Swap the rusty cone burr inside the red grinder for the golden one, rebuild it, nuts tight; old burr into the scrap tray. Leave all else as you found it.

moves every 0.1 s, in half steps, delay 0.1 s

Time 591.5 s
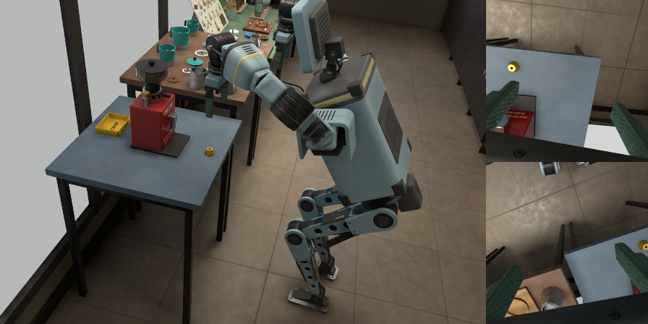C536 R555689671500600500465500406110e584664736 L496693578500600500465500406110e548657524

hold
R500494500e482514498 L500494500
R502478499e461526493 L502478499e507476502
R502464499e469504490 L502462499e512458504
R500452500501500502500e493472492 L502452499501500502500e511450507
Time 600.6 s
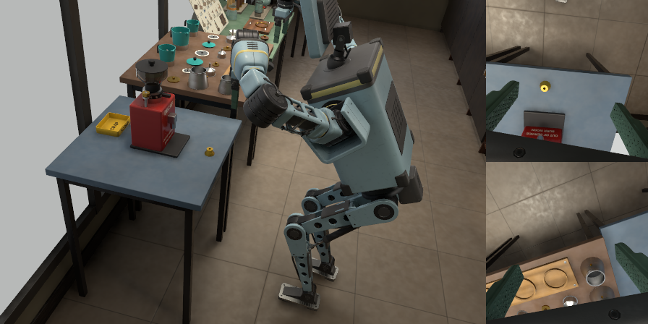C536 R555680714500600500465500406110e608662757 L516698602500600500465500406110e530660529

B518508504
B528512506
B537516508
B545520509
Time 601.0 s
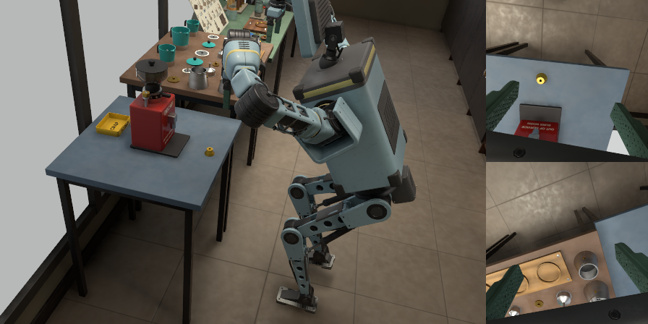C536 R542680712500600500466500406110e593662756 L504698600500600500466500406110e519660527

B551523510
B555525511
B559526513
B561527513
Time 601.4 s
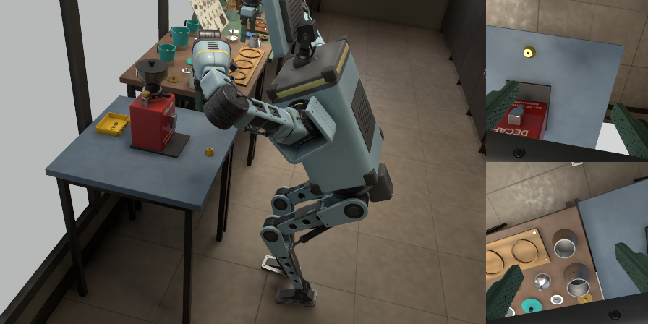C536 R512680707500600500470500405110e563662753 L479698594500600500469500405110e496660521

B561528513
B560527512
B558526512
B554524511
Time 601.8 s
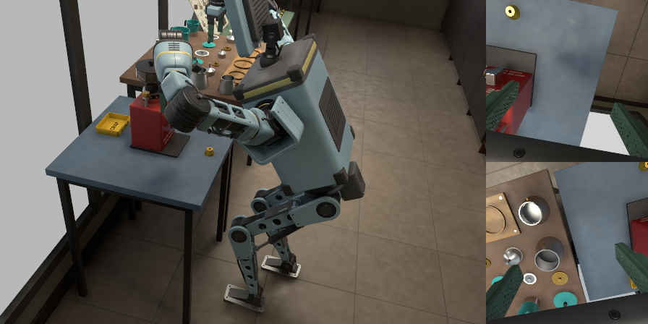C536 R480680701500600500473500404110e529662748 L451698586500600500473500404110e472660514

B548521510
B541518509
B533515507
B524511505
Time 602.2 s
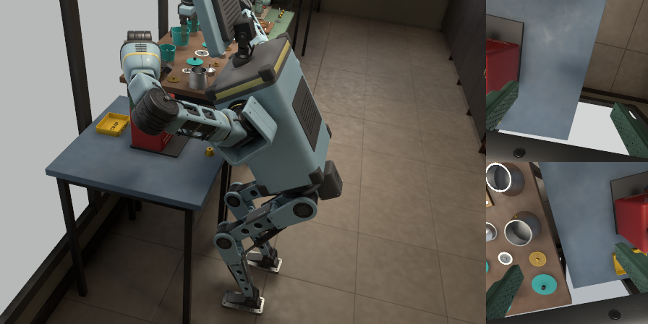C536 R457680695500600500476500403110e505662744 L431698579500600500476500403110e454660508

B515507503
B506503502
hold
hold
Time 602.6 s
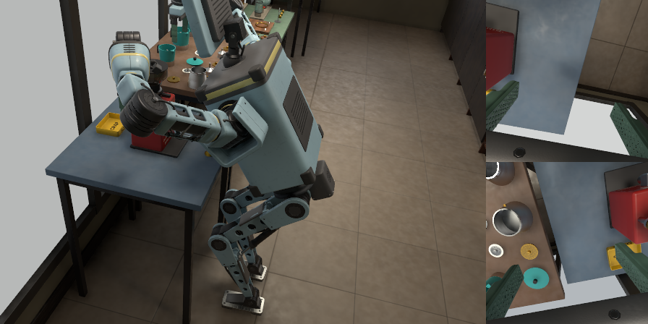C536 R453680694500600500477500403110e500662743 L427698578500600500476500403110e451660507

hold
hold
hold
hold
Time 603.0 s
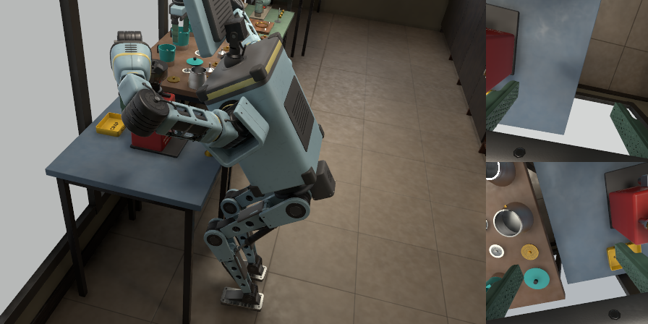C536 R453680694500600500477500403110e500662743 L428698578500600500476500403110e451660507

hold
E500508
E500530
E500554
E500567
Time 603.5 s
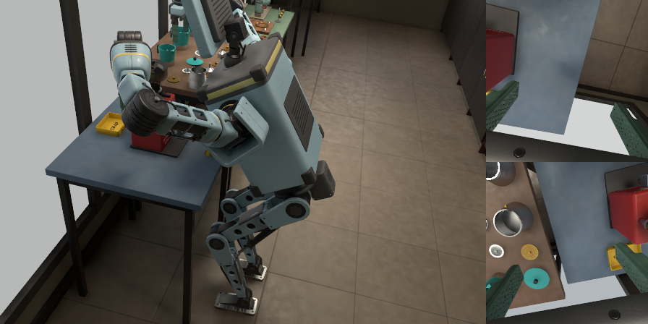C536 R453680694500600500477500403110e500662743 L428698578500600500476500403110e451660507

E500557
hold
hold
hold
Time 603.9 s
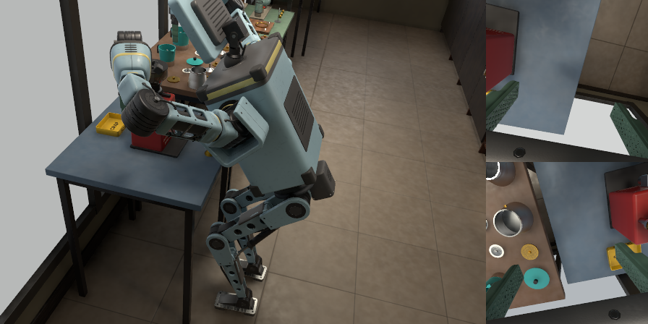C536 R453680694500600500477500403110e500662743 L428698578500600500476500403110e451660507

hold
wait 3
R493500479500518500460
R485498454498540500460
R475496432498570500460
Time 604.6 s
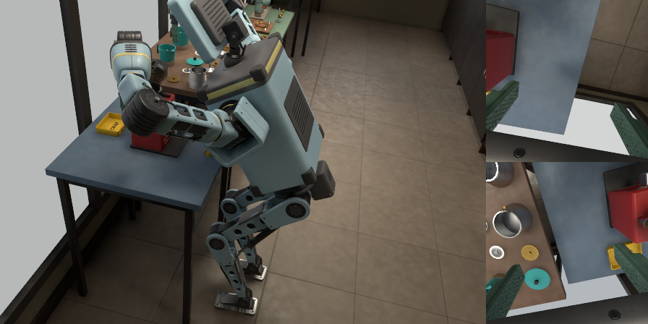C536 R452680691500600500467500405093e498660740 L428698578500600500476500403110e451660507

R470496419498594500460e470452445
R469496415500604500467e475446440
R473496420500608500500e477450438
R474496424498610500500e481456439
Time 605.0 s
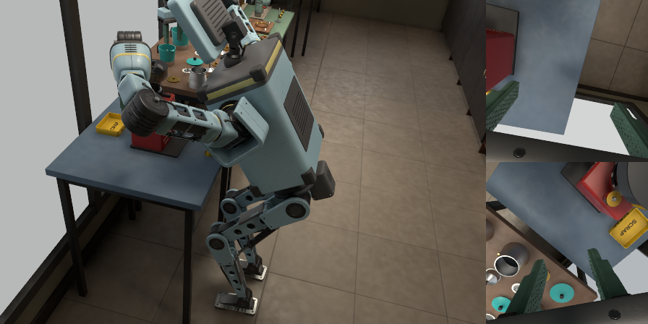C536 R446679674500600500415500448038e491649728 L428698578500600500476500403110e451660507

R474498426498610500500e485456436
R472496427500610500500e486458431
R472496425500608500500e481466429
R470498419498608500500e474478424
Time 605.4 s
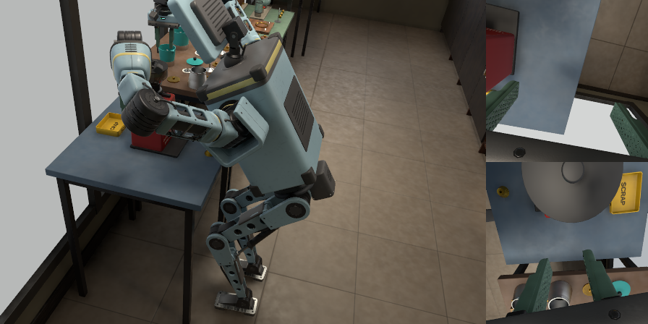C536 R440678657500600500404500528038e487641712 L428698578500600500476500403110e451660507

R470496417500602502500e469488423
R474496428500578502500e466502436
R481498447498552500500e469512456
R490500474498526500500e481512480
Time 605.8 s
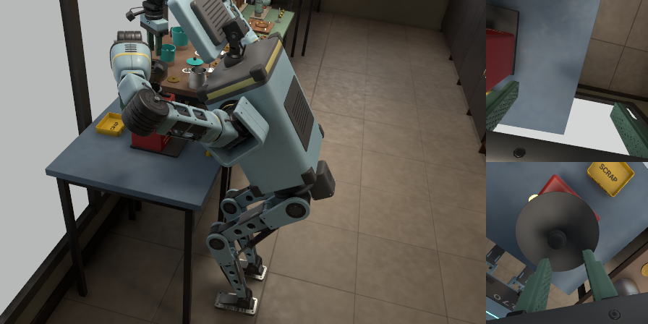C536 R434677641500600501441499581038e480640698 L427698578500600500476500403110e451660507

R498500492500508500500
hold
hold
R499518504e491514513
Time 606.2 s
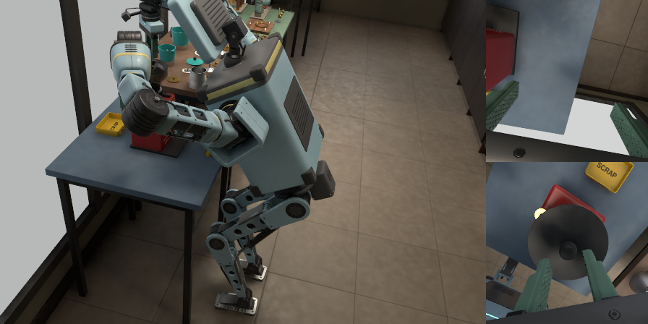C536 R433677639500600500448500585038e479641697 L428698578500600500476500403110e451660507

R499534506e481528523
R499538504e482528521
R500532500
R502522500
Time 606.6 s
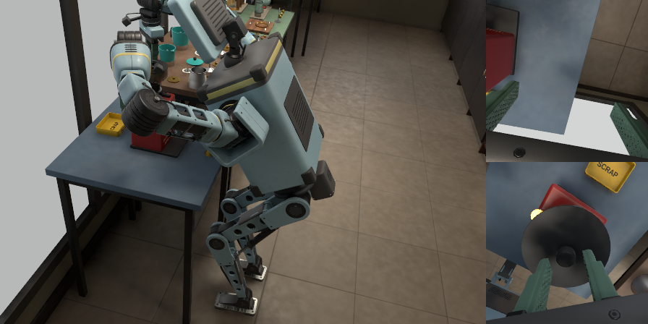C536 R433684640500600500448500585038e476646701 L427698578500600500476500403110e451660507

R500514500e494512508
Re493510506
hold
hold
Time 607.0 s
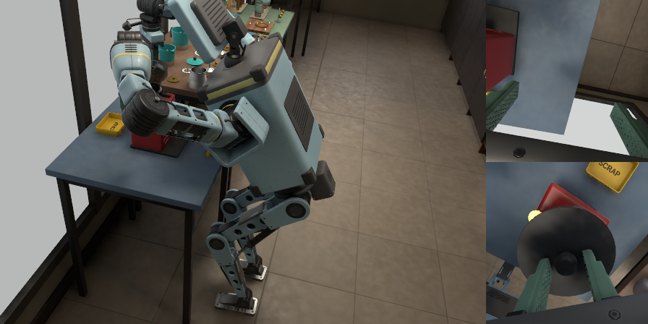C536 R433687640500600500448500585038e475647702 L427698578500600500476500403110e451660507

R502500500500500500462
hold
hold
hold
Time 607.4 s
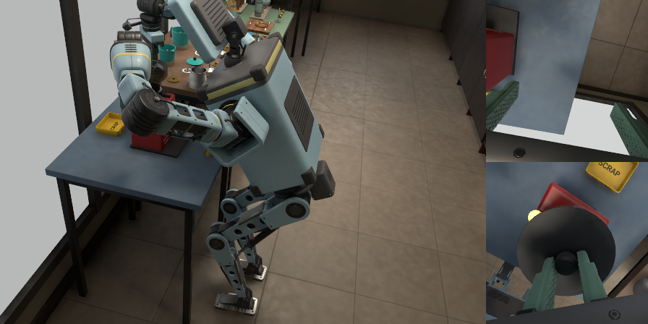C536 R433687640500600500448500585022e475647702 L428698578500600500476500403110e451660507

hold
hold
R500478500 L500480510500498500460e492500510
R499458504 L502458524502496500460e482496527
R500452533 L506450560502492500460e467488557
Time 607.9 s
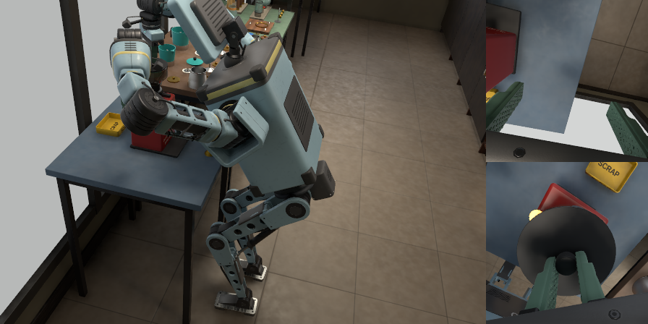C536 R433682640500600500448500585022e476646701 L428693580500600500478500403086e449659509

R500460568 L511454596500488500460
R501476605 L513466620498486500460
R499492624 L512478629500484502471
R500504628e539520585 L513486624500484500500e488462612
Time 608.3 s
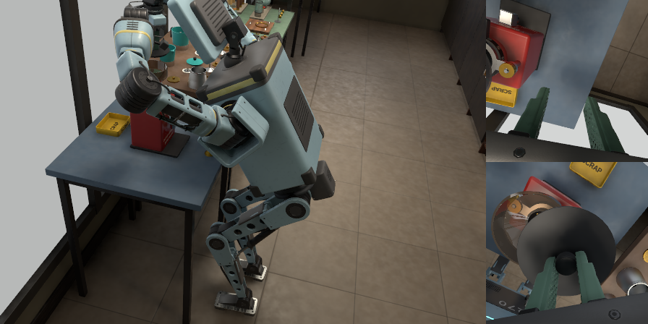C536 R433676660500600500448500585022e482647714 L430685604500600500488500401028e442652531

R501516623 L512490617500486500500e497466608
R501544607 L509492590500490502500
R502578584 L507496562502494501500
R499606548 L501498531
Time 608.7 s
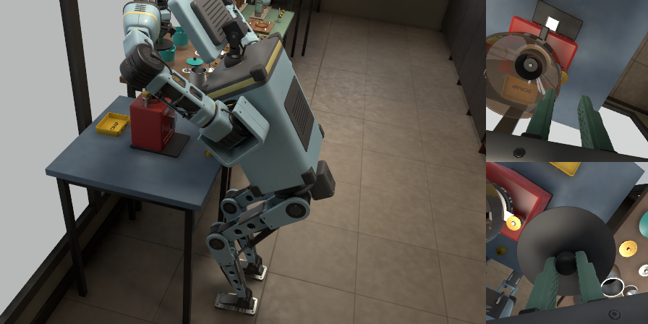C536 R433686684500600500448500585022e489655731 L432684624500600500496500400028e442647550

R500620516
R500626502e501548531
R502626500e498548525
R502626500498500500500e495550522
